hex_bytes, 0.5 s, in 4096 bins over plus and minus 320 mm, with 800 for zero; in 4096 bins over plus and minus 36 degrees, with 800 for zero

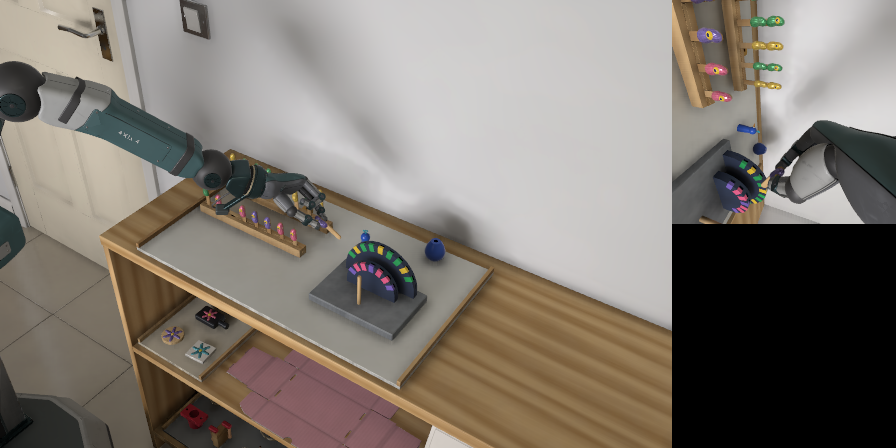R -36 917 1183, 68 61 -41, 56 -8 83, 1, tips 15 34 124, 16 57 125, 6 43 73. Base. Camera 1075, 0 62 79, 100 0 0

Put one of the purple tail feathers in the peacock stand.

8C77F38B17FF7F4802FEE800800800800800800800800800802800802
